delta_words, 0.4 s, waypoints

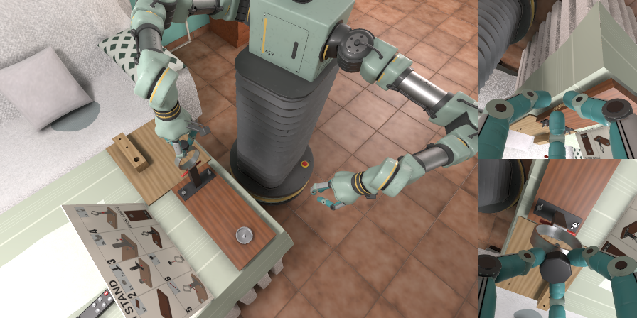R -166 599 388, 1 100 1, -78 2 -62, 27, tips 0 -23 145, 18 11 145, -18 10 145. L 248 744 300, -43 88 18, 29 33 -90, 16, tips 0 16 147, 14 -8 146, -14 -8 146. Base. Camera 1656, -1 87 50, 100 1 0

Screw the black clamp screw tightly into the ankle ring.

R right 0 ccw 10 close 15t500521489i475484483m527486483 L right 0 close 1i500500500m500500500 B500500500
